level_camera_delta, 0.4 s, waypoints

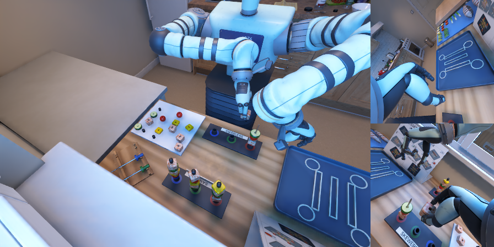R 176 453 407, 22 97 -8, -36 0 -93, 15, tips 13 19 104, 13 56 105, 6 38 53. L 266 435 261, -1 100 4, -100 0 -4, 27, tips 13 -12 105, 12 -66 106, 6 -37 62. Base. Camera 634, -6 77 64, 100 8 0

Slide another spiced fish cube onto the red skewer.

R543500468500517500485t500507498i501493498m500500500 L500500500t500500500i500500500m500500499 B500500500
